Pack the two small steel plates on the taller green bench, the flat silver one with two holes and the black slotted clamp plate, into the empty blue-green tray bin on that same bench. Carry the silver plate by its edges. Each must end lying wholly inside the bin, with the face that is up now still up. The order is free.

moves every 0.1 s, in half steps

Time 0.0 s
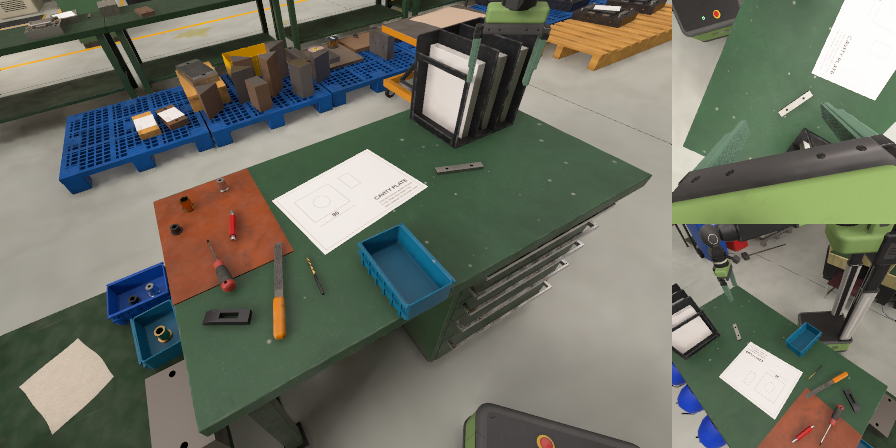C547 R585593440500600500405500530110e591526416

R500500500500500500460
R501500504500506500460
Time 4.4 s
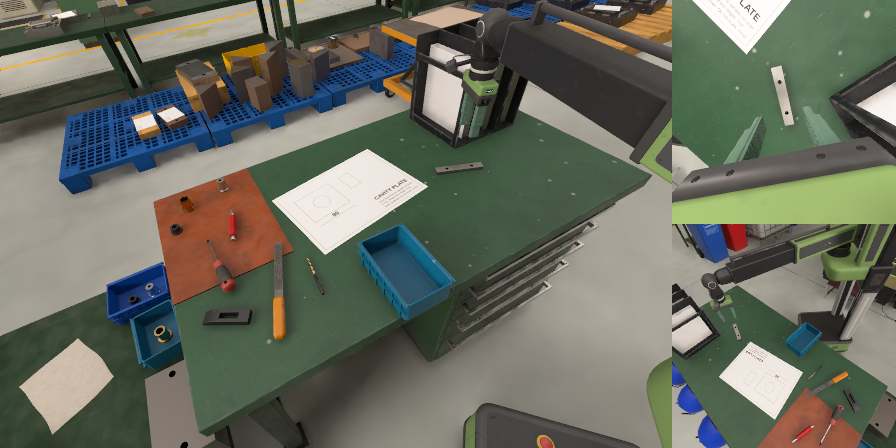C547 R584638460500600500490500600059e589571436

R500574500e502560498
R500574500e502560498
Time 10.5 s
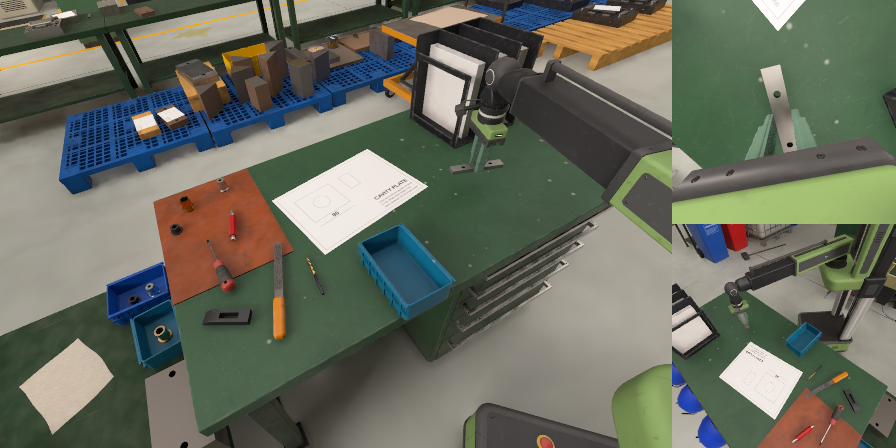C547 R588655441500600500488500599025e594589416

R502440500e502442500
R500458500
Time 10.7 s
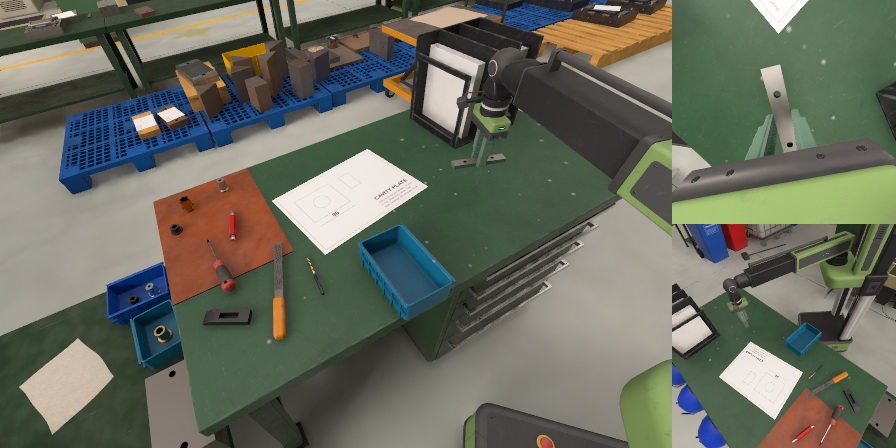C547 R589650441500600500488500599025e594584416

hold
hold
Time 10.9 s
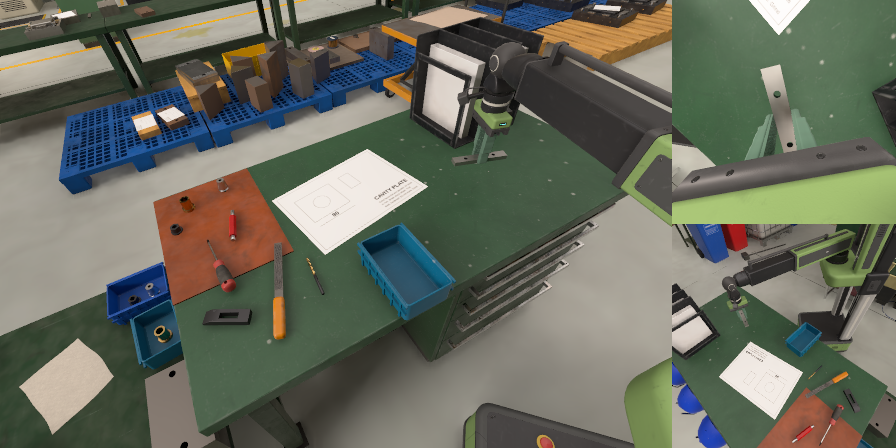C547 R588648441500600500488500599025e594581416

hold
R491500486500490500500
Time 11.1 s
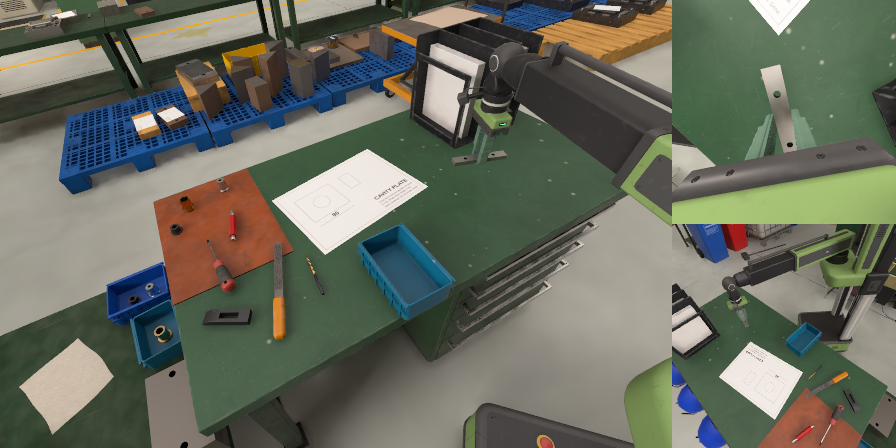C547 R588648441500600500488500599025e594581416

R479498470500480500500
R458498442500464500500
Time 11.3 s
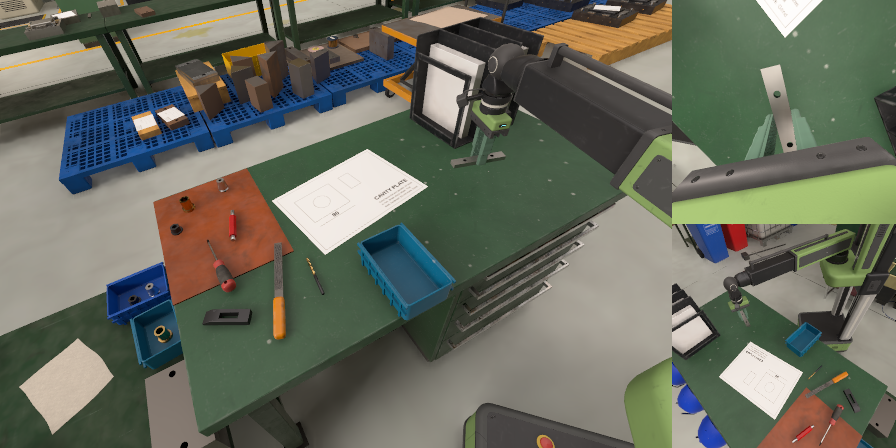C547 R587648438500600500482500598025e593581415

R442498417500450500500
R429500395500438500500
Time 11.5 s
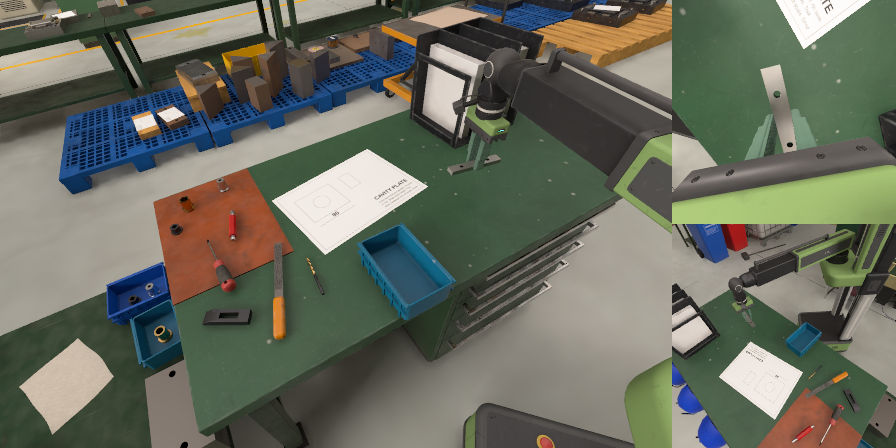C547 R582648432500600500468500595025e589581409

R420500383500430500500
R417500377498424500500
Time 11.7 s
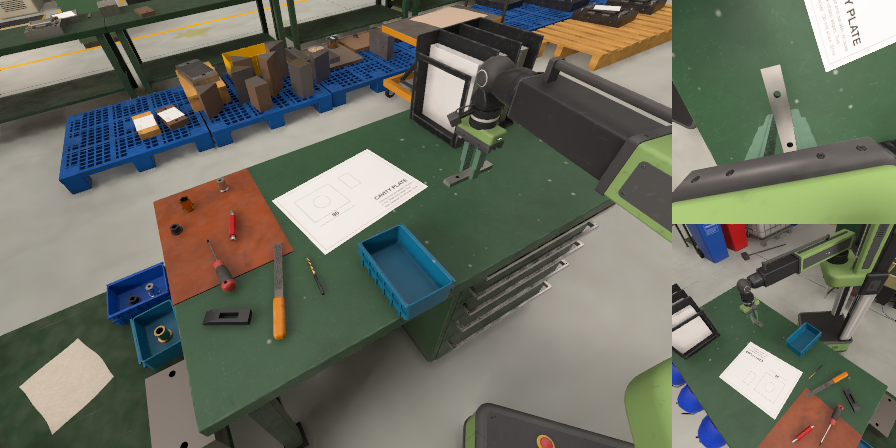C547 R575648422500600501450500587025e584581400

R414500376498422500500
R414498376498422500500
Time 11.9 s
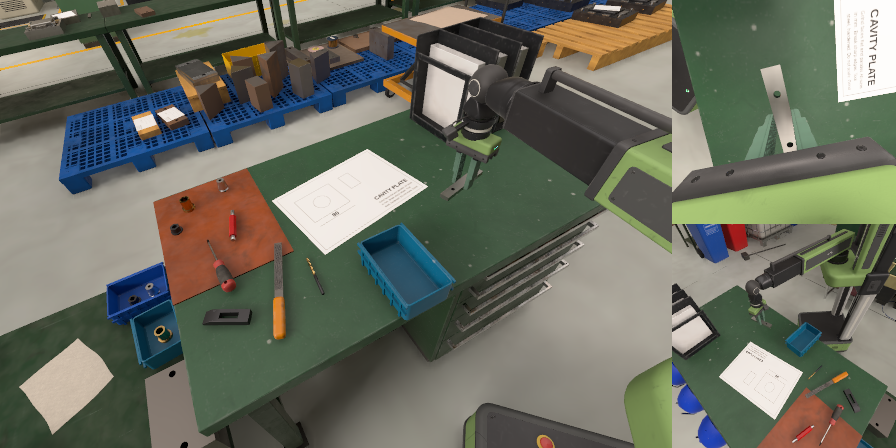C547 R568648412500600500432500573025e578581391

R412498376498424500500
R412498376498424500500
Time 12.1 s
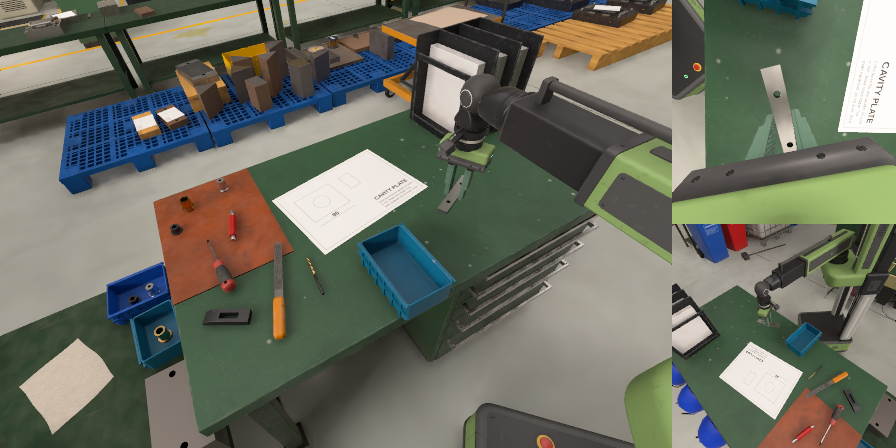C547 R560648402500600500418500557025e572581382

R412500376498424500500
R414500376498424500500
